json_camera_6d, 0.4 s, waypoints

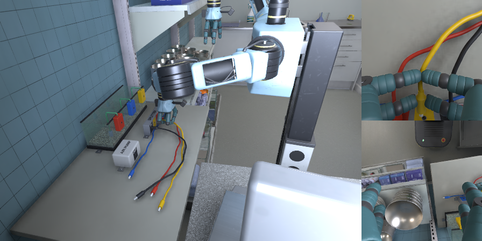R 152 -386 1061, 5 86 51, -36 49 -79, 112, tips 19 -66 131, 19 66 131, -19 66 131, -19 -66 131. L -53 19 1009, 8 86 51, -31 50 -81, 0, tips 19 6 107, 19 -8 108, -19 -12 106, -19 10 106. Base. Camera 1465, -5 -86 -51
{"right": {"position": [0.152, -0.386, 1.061], "rotation": [0.932, 0.145, -0.332, -0.359, 0.493, -0.792], "gripper": 0.112, "thumb": [0.019, -0.066, 0.131], "index": [0.019, 0.066, 0.131], "middle": [-0.019, 0.066, 0.131], "ring": [-0.019, -0.066, 0.131]}, "left": {"position": [-0.053, 0.019, 1.009], "rotation": [0.949, 0.090, -0.303, -0.305, 0.504, -0.808], "gripper": 0.000, "thumb": [0.019, 0.006, 0.107], "index": [0.019, -0.008, 0.108], "middle": [-0.019, -0.012, 0.106], "ring": [-0.019, 0.010, 0.106]}, "base": [0.000, 0.000, 0.000]}

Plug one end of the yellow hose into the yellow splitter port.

{"right": {"position": [0.152, -0.386, 1.062], "rotation": [0.932, 0.144, -0.333, -0.359, 0.493, -0.792], "gripper": 0.112, "thumb": [0.019, -0.066, 0.131], "index": [0.019, 0.066, 0.131], "middle": [-0.019, 0.066, 0.131], "ring": [-0.019, -0.066, 0.131]}, "left": {"position": [-0.061, 0.027, 1.017], "rotation": [0.973, 0.047, -0.225, -0.217, 0.507, -0.834], "gripper": 0.001, "thumb": [0.019, -0.006, 0.096], "index": [0.019, 0.012, 0.088], "middle": [-0.019, 0.006, 0.091], "ring": [-0.019, -0.006, 0.091]}, "base": [0.000, 0.000, 0.000]}
